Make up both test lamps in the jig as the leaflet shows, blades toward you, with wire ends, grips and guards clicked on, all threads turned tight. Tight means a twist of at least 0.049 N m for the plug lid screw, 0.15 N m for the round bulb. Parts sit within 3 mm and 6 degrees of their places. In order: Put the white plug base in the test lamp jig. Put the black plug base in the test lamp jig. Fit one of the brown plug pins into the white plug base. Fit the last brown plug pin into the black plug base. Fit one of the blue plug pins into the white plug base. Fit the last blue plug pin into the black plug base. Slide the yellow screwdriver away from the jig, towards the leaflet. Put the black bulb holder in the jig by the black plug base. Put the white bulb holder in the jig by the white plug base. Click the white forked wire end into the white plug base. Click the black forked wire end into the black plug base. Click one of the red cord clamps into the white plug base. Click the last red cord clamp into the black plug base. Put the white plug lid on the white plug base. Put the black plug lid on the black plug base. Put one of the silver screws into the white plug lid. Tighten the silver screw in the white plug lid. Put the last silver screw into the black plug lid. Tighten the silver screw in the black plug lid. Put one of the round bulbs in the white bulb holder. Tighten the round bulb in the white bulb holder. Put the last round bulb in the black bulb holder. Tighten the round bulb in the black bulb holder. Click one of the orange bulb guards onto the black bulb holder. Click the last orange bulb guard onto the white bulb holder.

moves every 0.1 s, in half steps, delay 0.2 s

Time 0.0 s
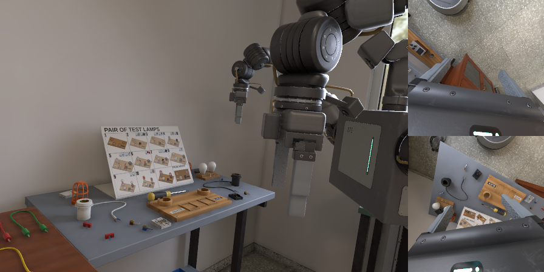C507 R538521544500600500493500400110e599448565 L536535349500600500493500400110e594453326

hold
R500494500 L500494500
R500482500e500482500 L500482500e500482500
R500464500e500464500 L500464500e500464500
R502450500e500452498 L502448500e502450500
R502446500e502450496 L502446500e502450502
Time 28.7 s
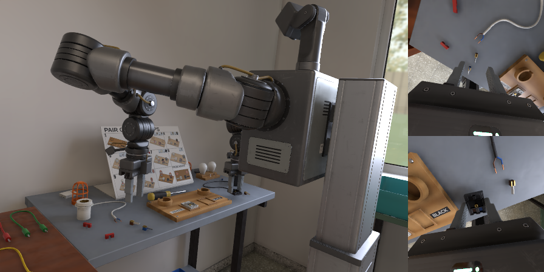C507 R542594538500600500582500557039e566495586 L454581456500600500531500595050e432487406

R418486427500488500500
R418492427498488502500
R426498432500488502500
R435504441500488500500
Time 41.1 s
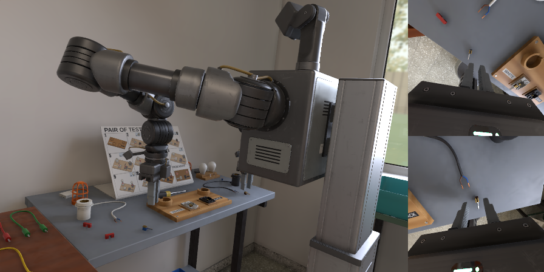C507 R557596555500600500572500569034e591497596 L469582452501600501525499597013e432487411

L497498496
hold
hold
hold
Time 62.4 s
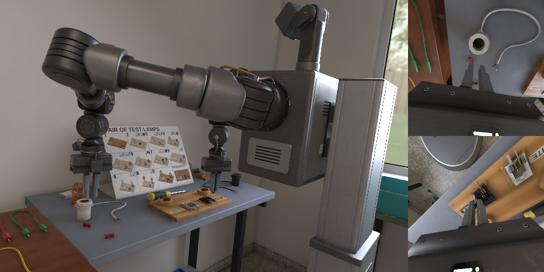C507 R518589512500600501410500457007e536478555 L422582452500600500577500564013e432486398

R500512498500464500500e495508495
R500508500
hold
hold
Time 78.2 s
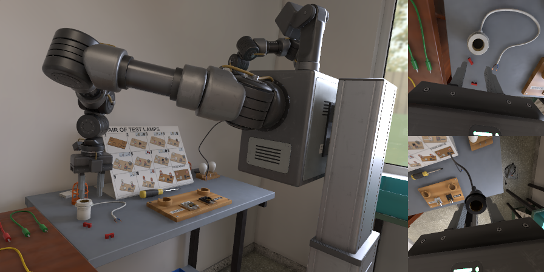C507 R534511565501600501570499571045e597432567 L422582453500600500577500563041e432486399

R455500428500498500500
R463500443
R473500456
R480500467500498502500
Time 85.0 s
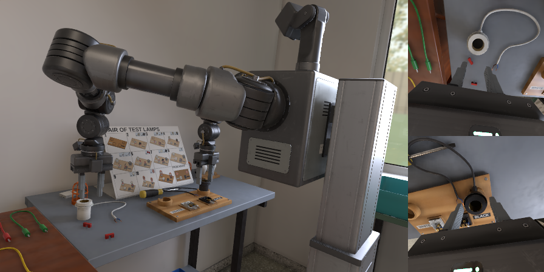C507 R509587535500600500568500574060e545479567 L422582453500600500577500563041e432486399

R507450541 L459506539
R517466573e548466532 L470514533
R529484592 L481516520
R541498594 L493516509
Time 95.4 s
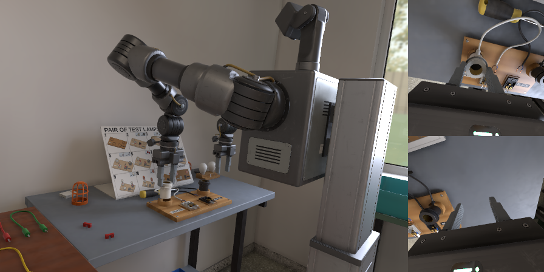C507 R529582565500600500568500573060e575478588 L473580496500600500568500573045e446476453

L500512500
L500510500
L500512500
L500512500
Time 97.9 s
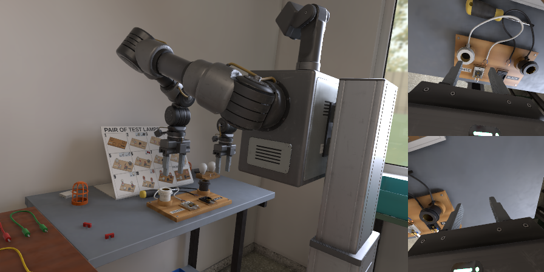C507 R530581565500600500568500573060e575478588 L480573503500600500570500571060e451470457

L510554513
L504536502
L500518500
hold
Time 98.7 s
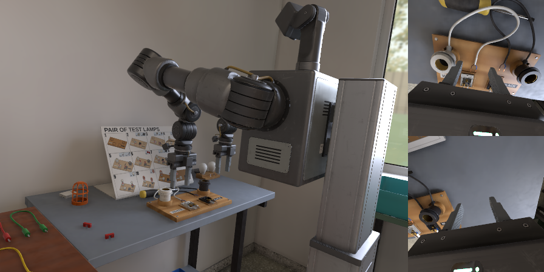C507 R530582565500600500568500573060e575478588 L485585510500600499571500570060e456481469

hold
hold
hold
hold
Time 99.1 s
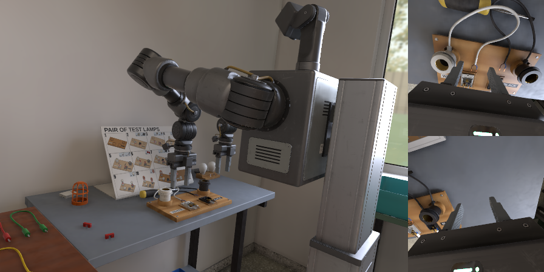C507 R530582565500600500568500573060e575478588 L485585510500600499572500569049e456481469

hold
L500508500
L500524500
L500534500
L500532500
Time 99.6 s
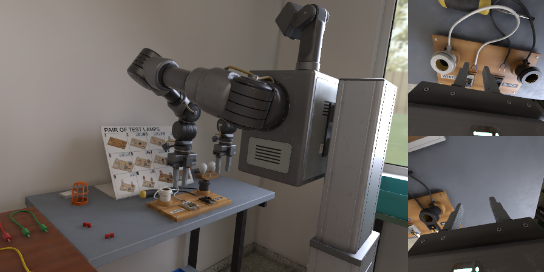C507 R530582565500600500568500573060e575478588 L485586510500600499572500569032e456481469

L500524500e503514506
L500516500e501510504
L500510500e500508502
L502508500e498504500
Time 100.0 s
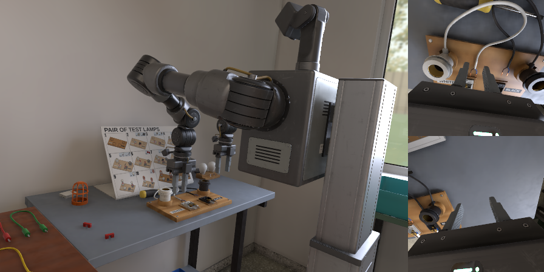C507 R529582565500600500568500573060e575478588 L485593510500600499572500569032e456486470

hold
hold
hold
hold
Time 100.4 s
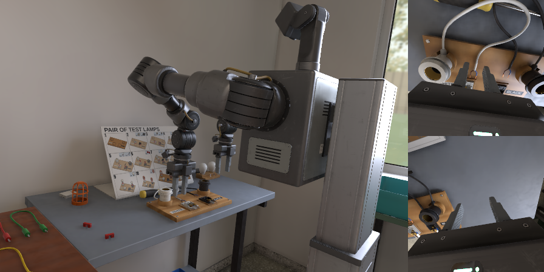C507 R530582565500600500568500573060e575479588 L485594510500600500572500569032e456487471

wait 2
L500510498500498500483
L500520498
L500522498
L500516500
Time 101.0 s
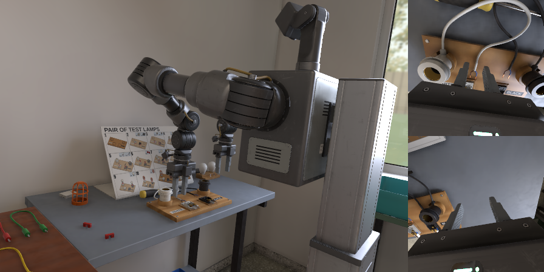C507 R530582565500600500568500573060e575478588 L485595510500600500571500570032e456488471

L500512500
hold
L500502500
hold
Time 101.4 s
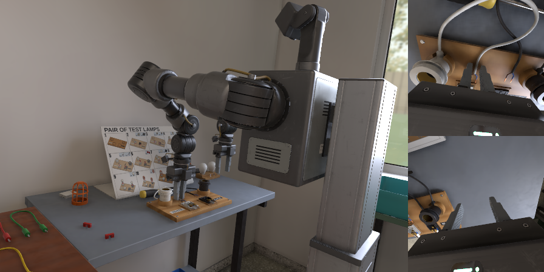C507 R530582565500600500568500573060e575478588 L485598510500600499571500570015e456491471

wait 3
L500500498502500500485
hold
L500500500500500500500
hold
L502488498
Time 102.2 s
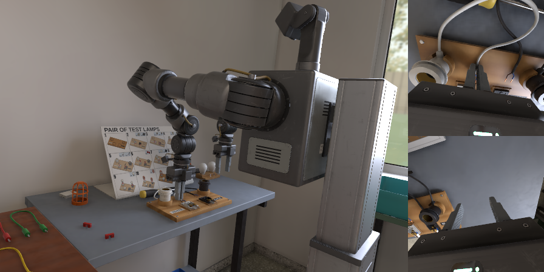C507 R530582565500600500568500573060e575478588 L485598510500600501571500570005e456491471

L503466494
L510446481500498500500
L523440461
L531454447500496500500e491458479
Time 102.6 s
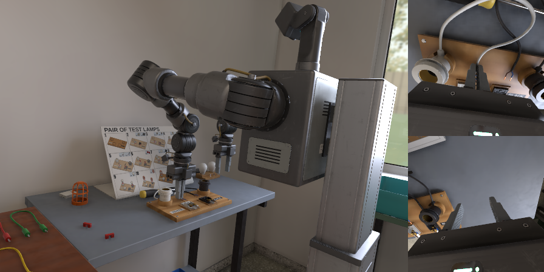C507 R529582565500600500568500573060e575478588 L485596510500600500571500570004e456489471

L531482445e497478490
L525508459498496500500e496502498
L515524478500496500500e496518501
L505526491500496500500
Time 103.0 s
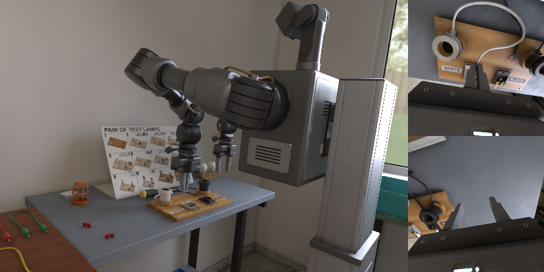C507 R530581565500600500568500573060e575478588 L490587501500600500570500572004e454481467

L502522496
L500514498500498500500
L500508500
hold
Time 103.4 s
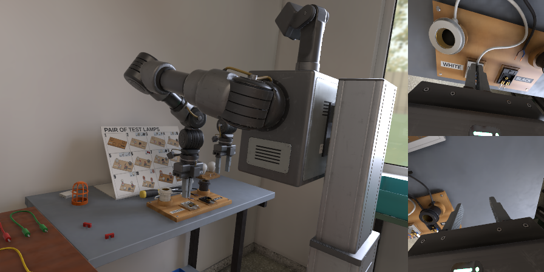C507 R529582565500600500568500573060e575478588 L492592498500600500568500573004e454485468

L500502500
hold
hold
hold
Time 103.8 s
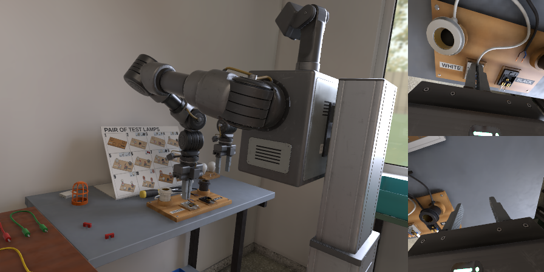C507 R530582565500600500568500573060e575478588 L492593498500600500568500574004e454486468

hold
L500504500
L498510500502500502500
L498514500
L500514500
L500512502
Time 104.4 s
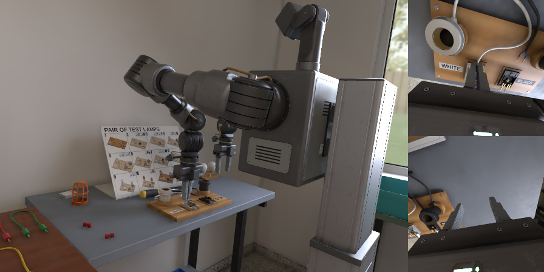C507 R530582565500600500568500573060e575478588 L492594498499600501568500574004e454487468

L500512500
L500514500
L500516500
L500516500
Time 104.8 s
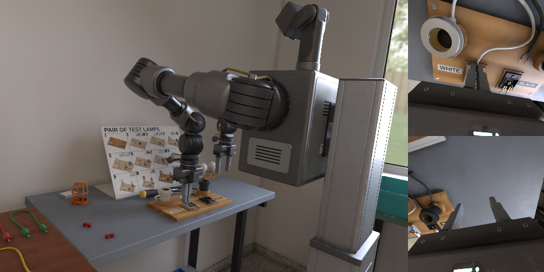C507 R530581565500600500568500573060e575478588 L492596498499600501568500573004e454489468

hold
L500506500
L500500500
L500498500
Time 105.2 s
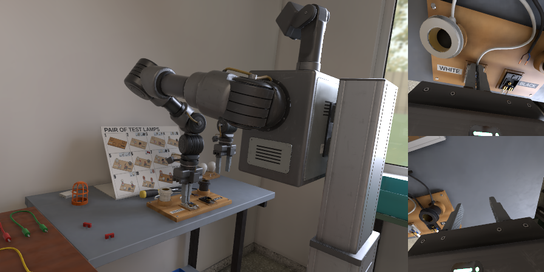C507 R530581565500600500568500573060e575478588 L492596498499600501568500573004e454489468

hold
hold
L500500498500500500510
L500500498500500500508
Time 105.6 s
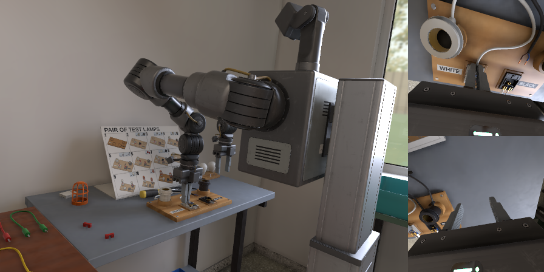C507 R529582565500600500568500573060e575478588 L492596498499600501568500573004e454489468

L500500500
hold
hold
hold
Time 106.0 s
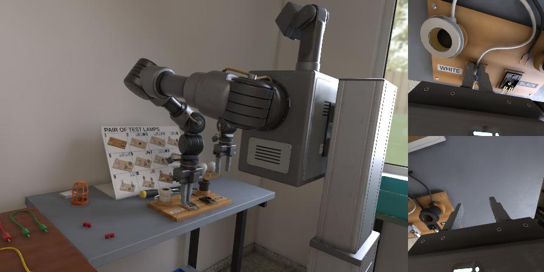C507 R530581565500600500568500573060e575478588 L492596498499600501568500574012e454489468

R480498485500500500466 L495478491500502500500
R456496468 L484456480
R432492447 L463452455500504500500
R422490434 L442466428500506500500e451462421
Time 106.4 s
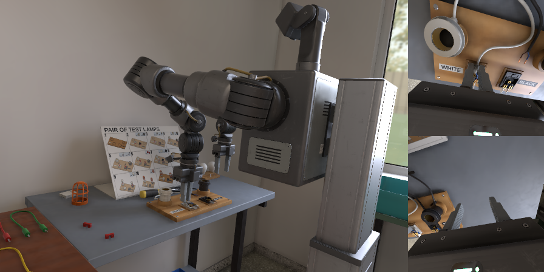C507 R527581563500600500568500573060e574478588 L492593497499600501568500573012e454488468

R419492423 L430478413500506498500e447472405
R426494416 L430486411500506498500e447484395
R437496407 L431490409498506500500e442508380
R451498405500498500500 L430490411498506500500e449514375
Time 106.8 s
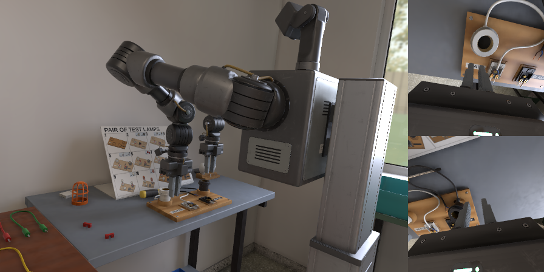C507 R512580550500600500568500573026e559479579 L480587483499600501571500571012e445480454

R463504409 L430490411498506500500e454520365
R472512418 L429490410500506500500e467520361
R483520441 L430492411500506500500
R490524465 L430490413498506500500
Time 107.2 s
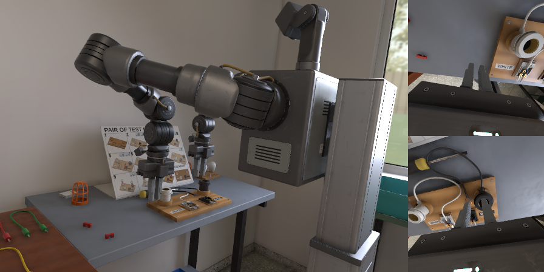C507 R502580532501600500568500574026e545480566 L466584465500600501574500567012e435482428

R496522485 L432490415498506500500
R500520496 L434490417498506500500
R500512500 L443492426
R500508500 L453494440498504502500
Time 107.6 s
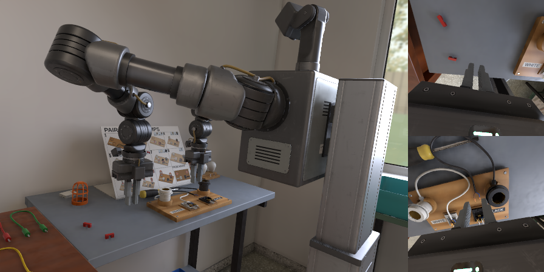C507 R500585525501600500568500574026e539484561 L452583447500600501577499564012e432484400

L467496458500506502500
L479496473e510498469
L490498487500502500500
hold
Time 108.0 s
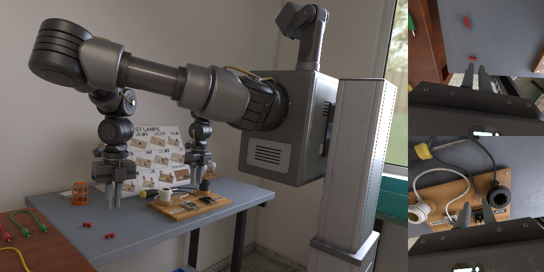C507 R500586525500600500568500574026e539485561 L444582436500600501579500561012e435486383

hold
hold
hold
hold
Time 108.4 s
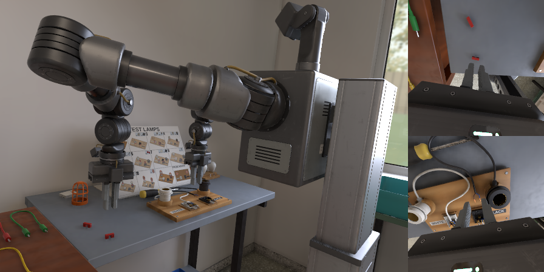C507 R500586525500600500568500574026e539485561 L443582435500600500579500561012e436485381

L500498502
hold
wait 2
R500516498500502500500
R500534496500504500500
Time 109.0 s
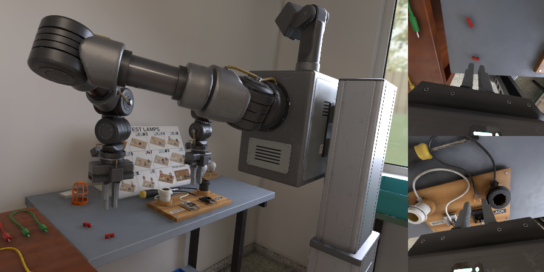C507 R500586525500600500568500574026e539485561 L443581435500600500579500561012e436485381

R500546496
R500546498
R502540500
R500532502
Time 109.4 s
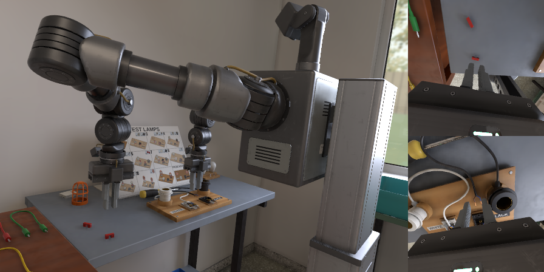C507 R500593524501600500569500572026e538490560 L443581435500600500579500561012e436485381

R495528509
R488528517
R481526522498500502500e501512504
R476526527e503512506
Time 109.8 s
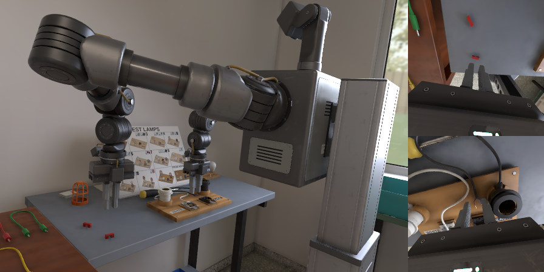C507 R500595524501600501569498573026e536493559 L443581434500600501579500561012e436485381

R478528528e503514506
R483528522
R488528519
hold
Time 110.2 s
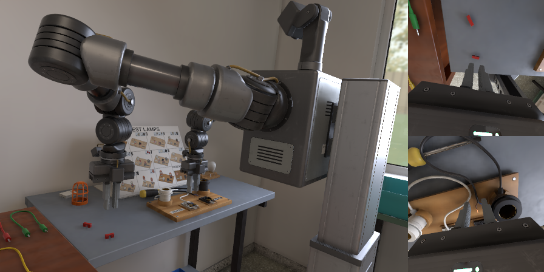C507 R497595526501600502570497572026e535492558 L443581434500600501579500561012e436485381

hold
hold
hold
hold
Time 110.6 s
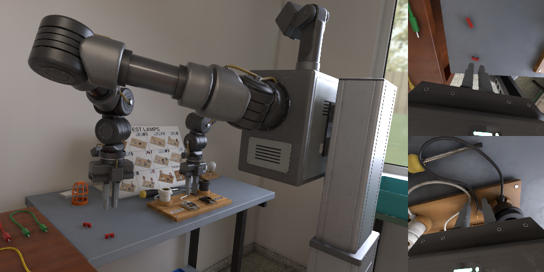C507 R496598528500600500569500572026e536494559 L443581435500600500579500561012e436485381

hold
R504498497
R511492491
R518492484
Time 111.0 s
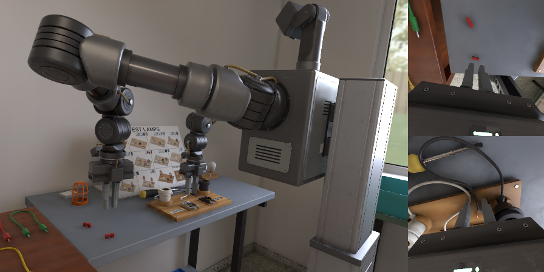C507 R496598528499600500569500573026e536494560 L443581435500600500579500561012e436485381

R523494481
R520502482
R511508489
R504510497
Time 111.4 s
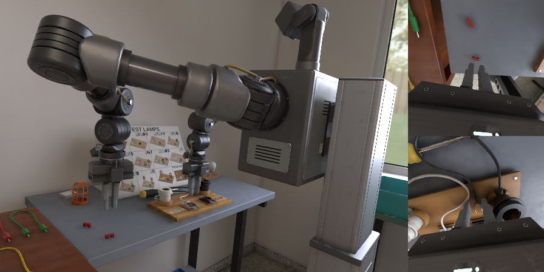C507 R499597525500600500569500573026e537493560 L443581435500600500579500561012e436485381

R500508500
hold
R500502502
R495502507
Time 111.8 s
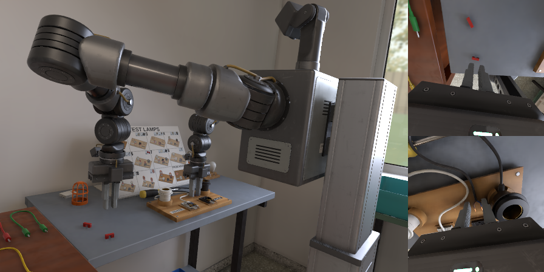C507 R500598524500600501569500573026e536494560 L443581435500600500579500561012e436485381

R488502515500498500500
R484500518
R484500516
R486500512
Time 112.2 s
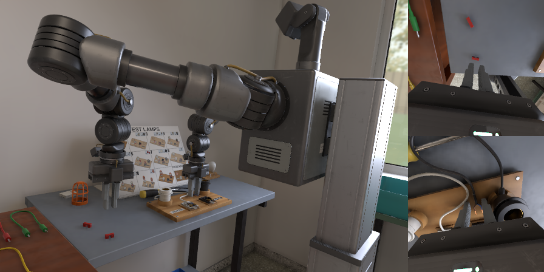C507 R499599526500600501568500573026e536495560 L443581435500600500579500561012e436485381

R491500509
hold
hold
hold
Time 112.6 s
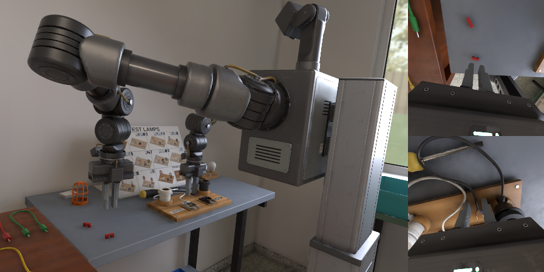C507 R496599528500600500568500573026e536495559 L443581435500600500579500561012e436485381

R500500500500498500474
hold
hold
hold
hold
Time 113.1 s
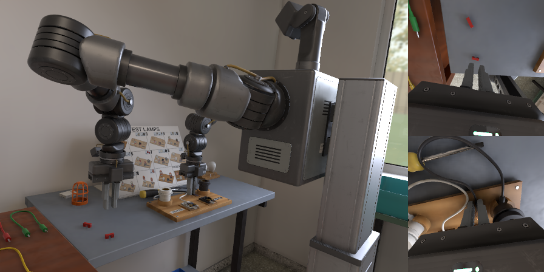C507 R496599528500600500568500574005e536495559 L443581435500600500579500561012e436485381

hold
R502488496
R507468493
R521454480
R539452461
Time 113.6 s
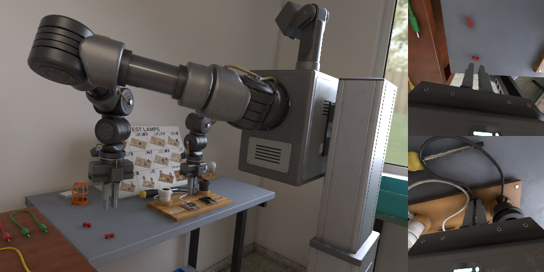C507 R496597528500600500568500574004e536494559 L443581435500600500579500561012e436485381

R551466448
R551480448e499482494
R539498459e493494489
R523514475
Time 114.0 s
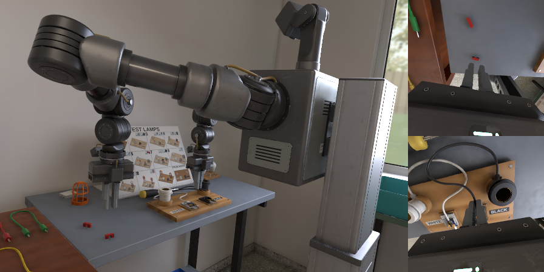C507 R505589519500600501568500574004e537487560 L443581435500600500579500561012e436485381

R512520487
R507520495498500500500
R502512498
R500508500
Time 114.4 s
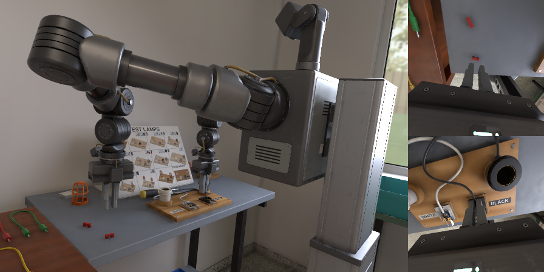C507 R508591515500600500568500574004e536489559 L443581435500600500579500561012e436485381

hold
R500502500
hold
hold
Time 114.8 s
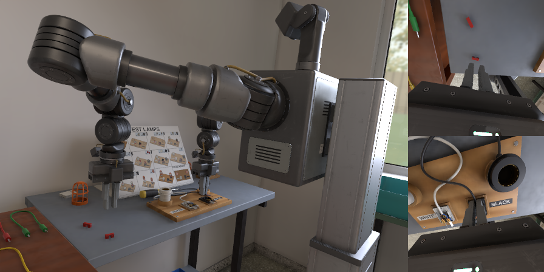C507 R508593515500600500568500574004e536491559 L443581435500600500579500561012e436485381

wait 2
R502504500504502502500
R502508502505502505500
R502512500503500504500
R500514500
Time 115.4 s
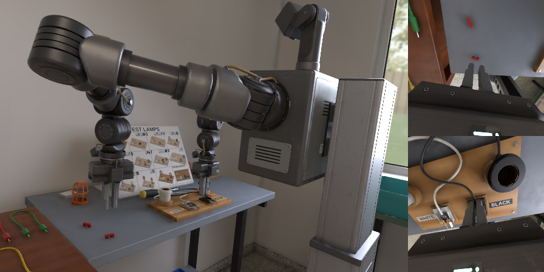C507 R509594515499600501568500573004e536491559 L443581435500600500579500561012e436485381

R500514500
R500514500
R500514500
R502516500
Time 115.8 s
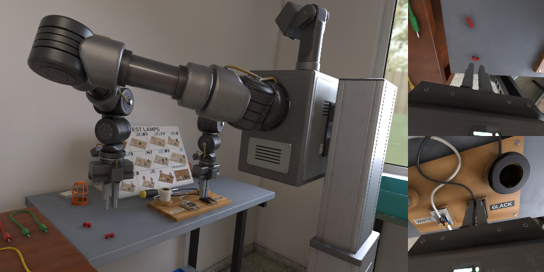C507 R509596515498600502568500573004e535493558 L443581435500600500579500561012e436485381

hold
hold
R502506500
R502500500
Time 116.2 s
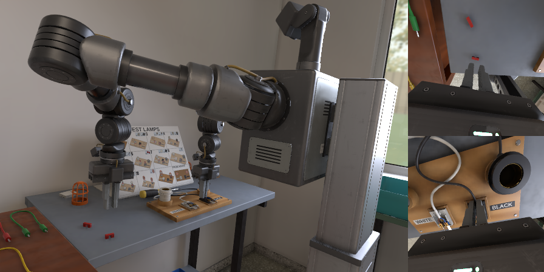C507 R509596516497600502568500573004e535493558 L443581435500600500579500561012e436485381

hold
R502500500
hold
hold
R500500500500500500510
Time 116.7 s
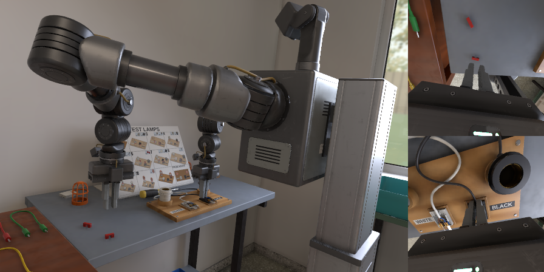C507 R509596516497600502568500573004e536493558 L443581435500600500579500561012e436485381

R500500500500500500508
hold
hold
hold
hold
